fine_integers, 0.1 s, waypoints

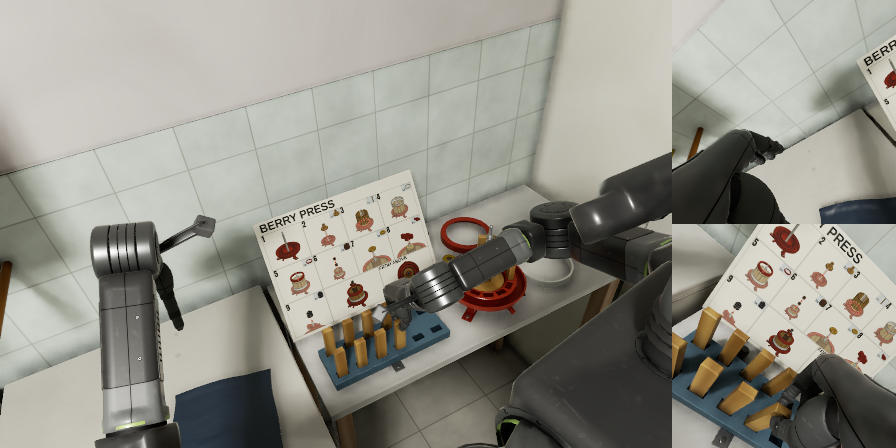R 430 3 105, 0 0 -100, 99 -14 0, 0, tips 15 36 124, 16 58 126, 7 44 67, -10 40 59, -21 40 53. L 551 392 338, 0 0 -100, -100 0 0, 96, tips 15 12 123, 21 -106 124, 4 -106 125, -13 -107 122, -28 -104 102. Base. Camera -66 387 883, 69 -37 -62, -54 -83 -10
42955,261,10518,23682,20640,-84,0,1491,3648,12404,1577,5800,12553,657,4428,6689,-954,4023,5873,-2105,3978,5298,55116,39167,33759,22204,-22181,-20,9600,1505,1196,12310,2111,-10564,12424,400,-10617,12531,-1256,-10692,12153,-2815,-10435,10223,0,0,0

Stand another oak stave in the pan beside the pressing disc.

42683,-1659,14596,23772,20541,-62,0,1665,5111,11861,1866,4443,11994,657,4428,6389,-1053,4179,5588,-2057,3980,5273,55108,39184,33758,22214,-22191,-19,9600,1502,1195,12310,2112,-10563,12425,400,-10616,12531,-1257,-10692,12153,-2817,-10434,10224,-9,-5,-3
